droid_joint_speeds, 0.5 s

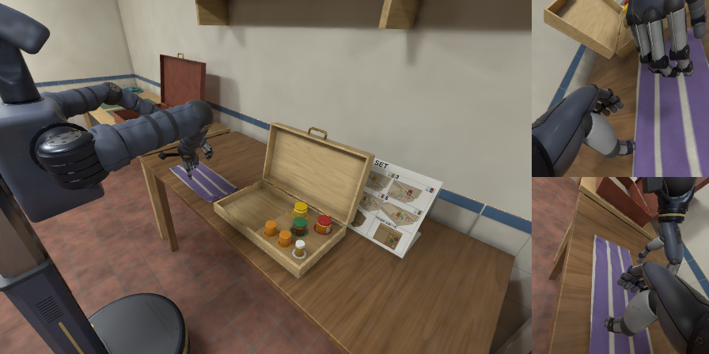R joints 96 -1 -134 83 34 -16 82, 538 127 87, 11 8 -99, 52 84 13, 60, tips 15 9 124, 21 84 125, 4 84 125, -12 85 122, -27 87 110. L joints 93 29 -142 56 13 35 69, 675 210 90, 21 -8 -97, -34 93 -15, 59, tips 15 -10 125, 21 -84 125, 4 -84 125, -13 -85 122, -27 -87 110. Torso joints 752. Base. Camera -29 -849 708, 65 56 -51, 66 -75 2

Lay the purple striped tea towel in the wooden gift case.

[0.16, -0.42, -0.41, -0.42, -0.86, 0.71, 1.14, 0.38, 0.000, 0.000, 0.000, 0.000, 0.000, 0.000, 0.000, 0.000, 0.000, 0.000, 0.000, 0.000, 0.000, 0.000, 0.000, -0.16, -0.36, 0.02, -0.61, -0.29, 0.49, 0.16, 0.39, 0.000, 0.000, 0.000, 0.000, 0.000, 0.000, 0.000, 0.000, 0.000, 0.000, 0.000, 0.000, 0.000, 0.000, 0.000, -0.001, 0.000, 0.000, 0.000]
